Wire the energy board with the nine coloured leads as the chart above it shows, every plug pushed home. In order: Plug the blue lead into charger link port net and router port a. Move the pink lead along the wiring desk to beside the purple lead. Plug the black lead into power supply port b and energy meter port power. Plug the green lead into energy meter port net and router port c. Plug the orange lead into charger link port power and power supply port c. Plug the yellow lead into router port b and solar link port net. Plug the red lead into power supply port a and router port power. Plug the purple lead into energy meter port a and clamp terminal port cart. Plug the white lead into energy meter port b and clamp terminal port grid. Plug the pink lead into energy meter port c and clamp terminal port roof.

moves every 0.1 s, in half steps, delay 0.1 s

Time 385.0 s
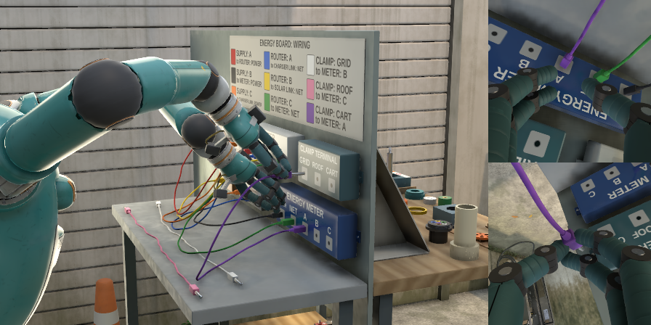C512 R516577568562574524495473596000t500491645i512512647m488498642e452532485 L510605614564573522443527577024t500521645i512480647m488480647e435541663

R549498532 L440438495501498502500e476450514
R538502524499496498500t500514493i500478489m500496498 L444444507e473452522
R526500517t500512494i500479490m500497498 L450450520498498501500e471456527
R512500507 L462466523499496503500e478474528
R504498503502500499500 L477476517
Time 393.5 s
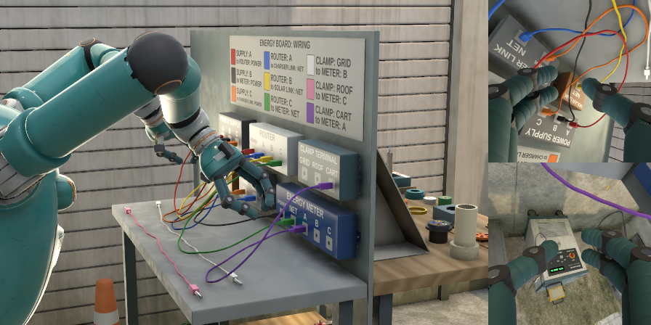C512 R503596563560574469569472567022t500480646i512519647m488519647e466524513 L459591679540575554408528529023t500521645i512480647m488481647e397528709

R478560491500536500500 L468512595500476500500e439514536
R475560494501536502500 L467512593500476500500e441514530
R475562494501534502500 L465512594500474500500
R475562494501534502500 L465512594500474500500
R476560496501536502500e520532542 L465512594500476500500
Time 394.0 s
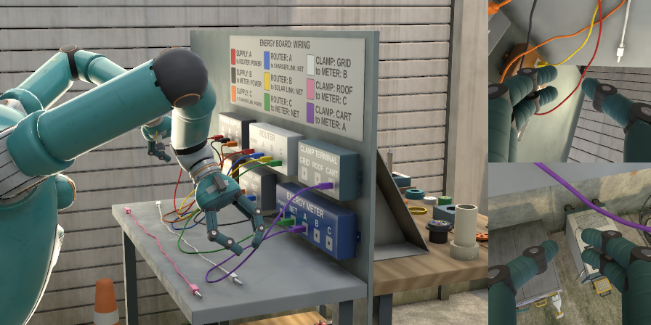C512 R496612560545574450588473540023t500480646i512519647m488519647e473531525 L450595706525575561404527507023t500521645i512480647m488481647e380533718

R476558500500534500500e519534544 L466512592500476500500
R481548516500526500500e516530543 L465518585503476501500
R486536536501518502500 L466528572502474499500
R491520555 L465550548500474500500
R493508570502502499500 L463568524500476500500e504514505
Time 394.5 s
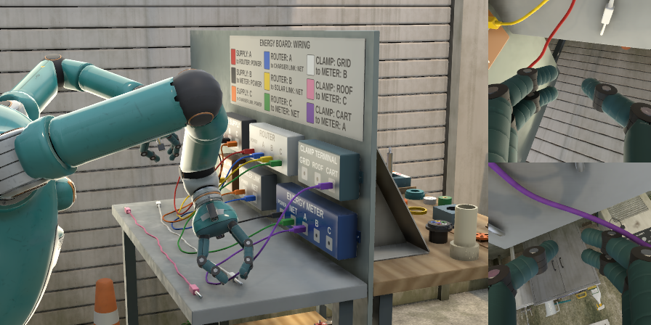C512 R490626563529574440595474514023t500480646i512519647m488519647e477540538 L439600730510575566405527484023t500521645i512480647m488481647e368539723

R493504574 L461584506500476500500e517514503
R494500571 L463588496500476500500
R492498562 L475584490501478502500
R494492552 L492568488500482500500
R497492539 L516542483500490500500
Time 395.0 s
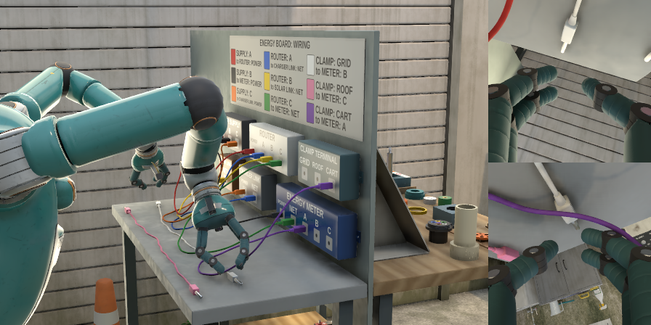C512 R488627582529574440596473513023t500480646i512519647m488519647e477543555 L430622732494574567411527463023t500521645i512480647m488481647e373545724

R497496526 L535516481500496500500
R497498512 L534500484
L522494490
L511494495
hold
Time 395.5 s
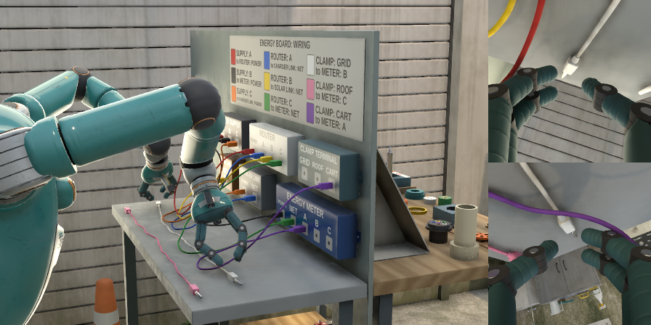C512 R488626588529574440595473513023t500480646i512519647m488519647e476544560 L436627728491574566413527458023t500521645i512480647m488481647e384547722

L500500500
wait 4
R502500499
hold
hold
hold
R502506495 L498506505500498500500
R503514492500498500500 L495512513
R505522491500496500500 L494518516
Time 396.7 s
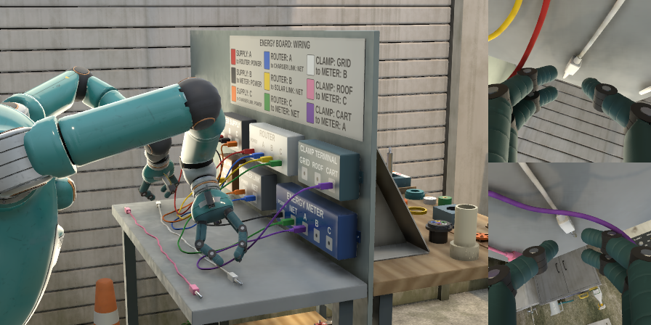C512 R488626587529574440595473513023t500480646i512519647m488519647e476544559 L436627728491574566413527458023t500521645i512480647m488481647e384547722

R506526490500496500500 L496522515502500499500e501504502
R505524491 L499524512e504504500
R502520495 L499520507e504506500
R501514497e499506507 L499514503
R500510500 L500508500
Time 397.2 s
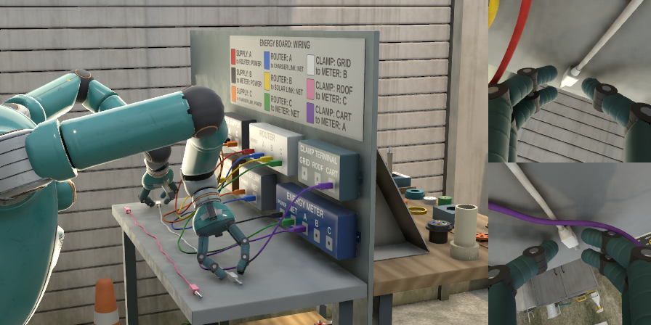C512 R489632585530574440595473515022t500480645i512519647m488519647e477548558 L435633732491574567414527458023t500521645i512480647m488481647e384549722

Lt500500501
Rt500498501 Lt500501501
Rt500497501 L503508501
Rt500496501
Rt500501501i500496500m500495500 Lt500498501i500505500m500505500
R504506503t500502501i500495500 L503506501t500497501i500506500
R504504505i500495500m500495500 L503504501t500496501i500506500m500506500
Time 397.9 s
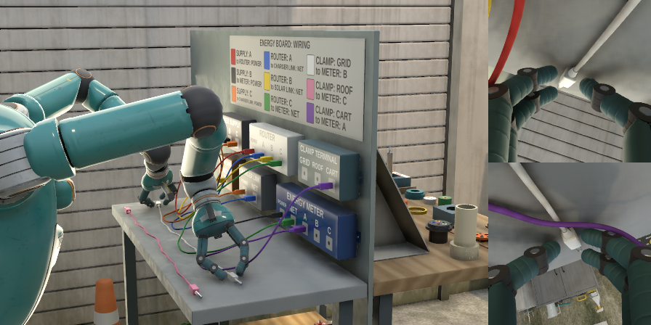C512 R489633585530574440595474516020t500482644i512519647m488519647e477548559 L434633732490574567413527458020t500518645i512481647m488482647e385549722

Rt500503501i500495500m500494500 Lt500496501i500506500m500506500
R504502503t500503501i500495500m500495500 L503502501499500498500t500496501i500506500m500506500
Rt500503501i500495500m500494500 Lt500495500i500506499m500506499
Rt500499501i500498500m500494500 Lt500501500i500501500m500506500
Ri500500499m500494500 L501504502i500501499m500505500
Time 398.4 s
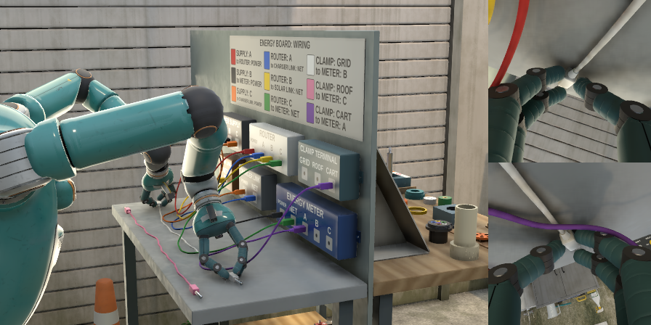C512 R489633585530574440595474516007t500487645i512513647m488510647e477548559 L435633732491574567414527458006t500512646i512488648m488491647e385549722

Rm500494500 Lm500505500
Rt500499500m500494500 Lm500506500
Rt500501500m500498499 L500502500t500499499i500502499m500501499
R500500500t500516493i500489496m500488494 L498500501t500484493i500513495m500511494
R498494501t500529483i500478490m500477486 L497494499t500471484i500523489m500521488
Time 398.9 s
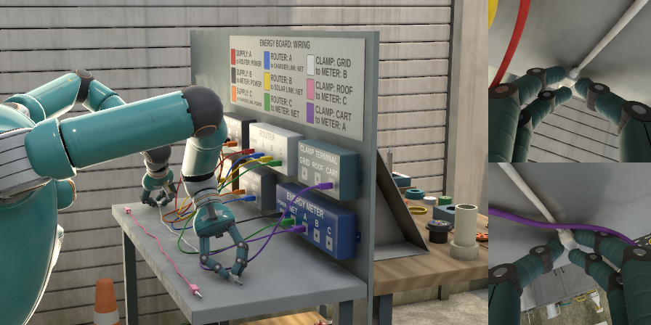C512 R489633585531574440595473516006t500486646i512512646m488506648e477547559 L435633732491574567414527458004t500513646i512488647m488496647e385549722

R490480498500494500500t500536475i500471484m500472481 L490480494t500468480i500526486m500523486
R477470493500488500500t500528482i500474487m500482489 L477468489t500476486i500523489m500514492
R457464489500480500500t500522488i500478490m500489494 L456458477t500482491i500519492m500508496
R440460486500470500500t500516492i500482493m500494497 L439454465t500486493i500517493m500505498
R431458486500466500500t500513494i500485494m500496498e484452494 L438448459500502500500t500484492i500519492m500506497
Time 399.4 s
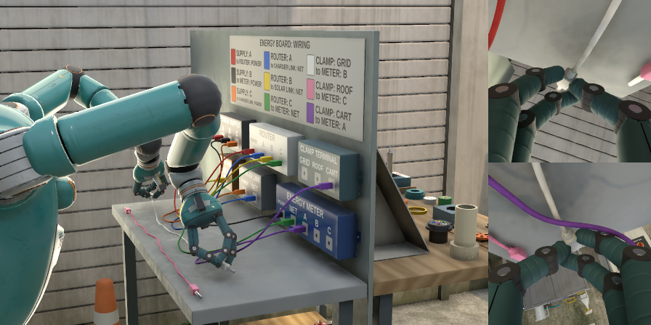C512 R483626584538574445592473527000t500493643i512513647m488496643e476542557 L428625728491574566414528458000t500508644i512487647m488504643e378546723

R430456489497464499500m500495497 L447442459501506502500t500480489i500521490m500510494
R448452498497464499500t500516492i500483493m500493496 L477434465501512502500t500477486i500524488m500513492
R469446510500464500500t500515492 L510426469498520501500t500474483i500527486m500515490
R495440522500466500500t500514493i500484493m500494497 L533426462498524501500t500475484m500514491
R518440529498466501500 L543432451501526502500t500480489i500523489m500510494
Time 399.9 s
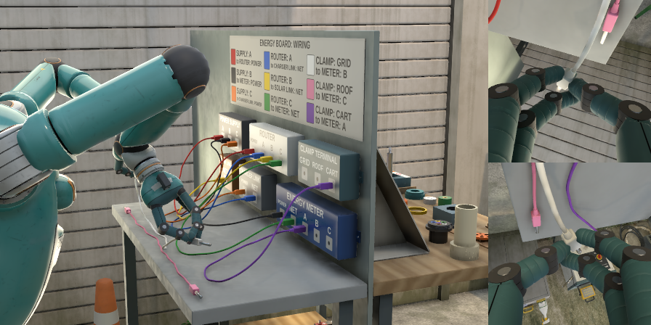C512 R470612584555574461577472557000t500492644i512513647m488497643e471529555 L422607718499575567409527468000t500507643i512487647m488504642e367541724

R540454532498464501500 L551442440501528502500t500486493i500518492m500505497e544466481
R557470535500464500500 L554448432501528502500t500487494m500505498e551462478
R569482534500464500500 L553450430500528500500e551464473
R575490531500464500500 L551450431500528500500e548466470
R575492533499462498500t500516492i500482493m500492496 L553450430500528500500e547466469
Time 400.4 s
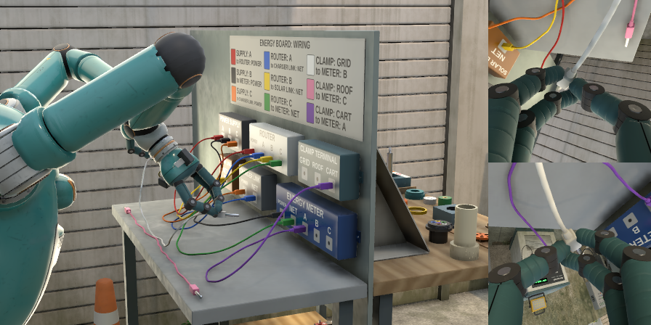C512 R484602594565574482553473580000t500492644i512513647m488497643e470524545 L436591700517574565404527494000t500508644i512487648m488503643e378532718

R575494533499462498500t500519489i500480491m500489494 L552452429500528500500e544468468
R572496530500464500500t500523486i500477489m500487492 L552450429500528500500t500485492e541466465
R566504526500464500500t500526484i500474487m500485491 L553452430500528500500
R558510523499462498500t500528481i500471485m500483489 L551458427500528500500
R551518518499462498500t500530478i500468482m500481486 L548470424500530500500
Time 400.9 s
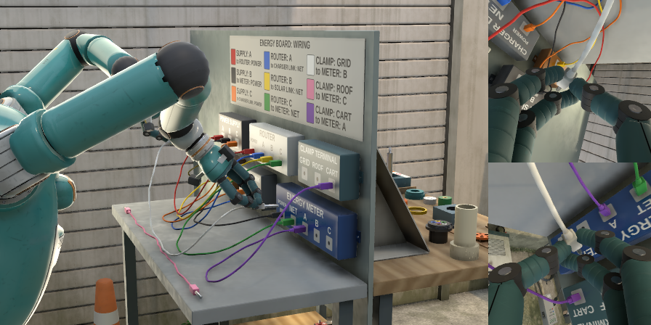C512 R503602603567574505522473594000t500493643i512514647m488495643e472527534 L451577680533574558406527520000t500508644i512487648m488503643e390523709

R548520517502464499500m500481487e505518464 L545484419500530500500
R545520516500466500500 L545496412499528498500
R534516510500474500500t500529480i500467482 L544502410499528498500e549488450
R522512505500482500500t500527482i500469483m500484489 L544504410500528500500e548490448
R511506504t500522486i500473486m500488492 L541504410500528500500e547496449
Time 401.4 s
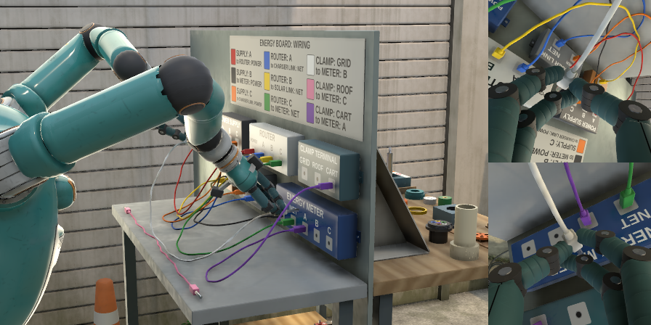C512 R515607607563573525494473596000t500494643i512514647m488494642e474533526 L464575655548574547415527545000t500508644i512487648m488503643e403518696

R503502501502498499500t500517491i500477490m500492496 L542504411500530500500e543500451
Rt500512495i500482493m500496498 L548504424500530500500e537506460
L553504439499528498500e529510473
L556508464500528500500t500483492i500519492m500508496e520516491
L557506484498526501500t500480489i500522490m500510494
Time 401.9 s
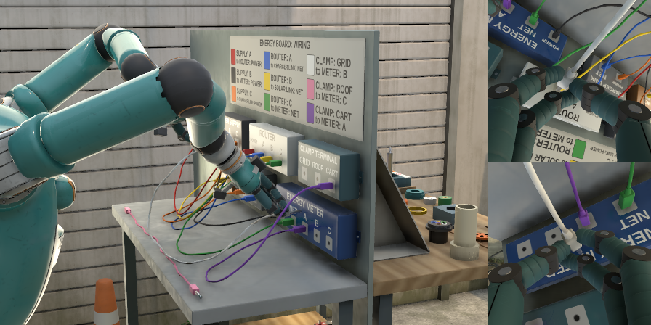C512 R516607607563573527491473596000t500492644i512514647m488496643e474533524 L478576634559574533430526566000t500508644i512487648m488503643e415519684

L545504496497520499500t500476486i500525488m500513492
L529502500499514498500t500482490i500521491m500509495
L515502499t500486493i500518493m500505497
Li500518492
hold
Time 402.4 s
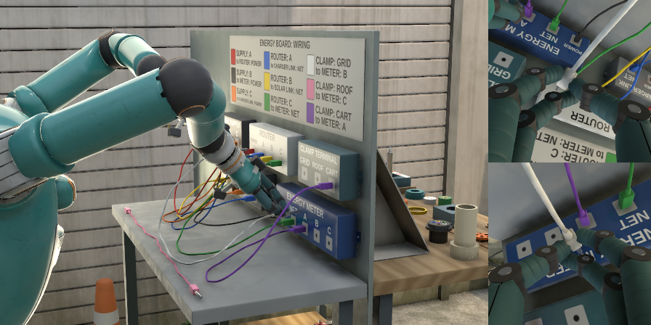C512 R516607607563573527491473596000t500492644i512514647m488496643e474533524 L487577633563574524440527575000t500508644i512486648m488504643e417523685

hold
R506512493498498501500
R510524484499496503500
R516534473499494503500 L500500500
R518540469499494503500
R519540471499494503500
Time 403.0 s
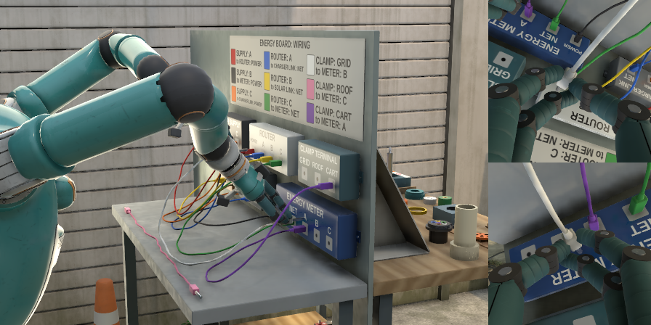C512 R518612604561574528489473596000t500492644i512514647m488496643e474536521 L487577633563574524440527575000t500508644i512486648m488503643e417523685

R519536475499494503500t500515493m500494497
R518520487
R515508499
R512502506
R509500505
